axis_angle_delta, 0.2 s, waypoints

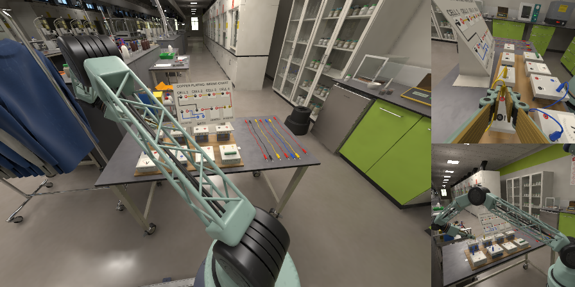R 814 -247 162, -58 -58 -57, -70 71 -1, 12. Base. Camera 32 141 645, 46 -62 -63, -80 -60 0

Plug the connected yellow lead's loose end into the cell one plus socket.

position: 0.0 0.0 -0.9; rotation: -0.94 -0.35 -0.02 0.4; gripper: 0.0
base: 0.0 0.0 0.0
